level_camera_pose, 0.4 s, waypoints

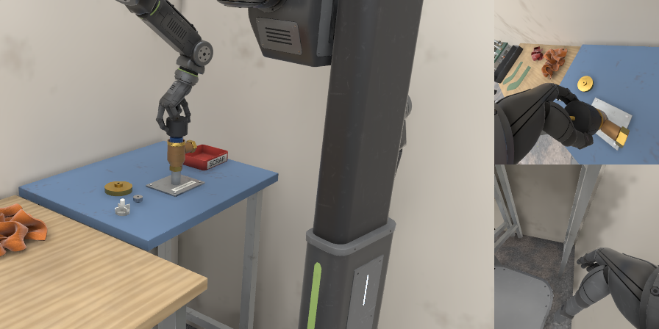R 288 767 1393, -21 93 -30, -57 13 81, 81, tips 13 -10 103, 18 89 104, 3 90 105, -11 90 102, -24 88 86. L -170 397 1406, 22 97 14, 82 -26 51, 54, tips 11 -6 105, 20 -72 105, 5 -73 105, -9 -36 47, -18 -35 43. Base. Camera 1402, 2 34 94, 100 -6 0
R572692598479593470443513581081t500500500i500500500m500500500r500500500l500500500 L457599601522597514582474551054t500500500i500500500m500500500r500500500l500500500 B500500500

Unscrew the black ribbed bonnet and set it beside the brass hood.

L456592602522597513583474550040t501485499i499507499m499510499
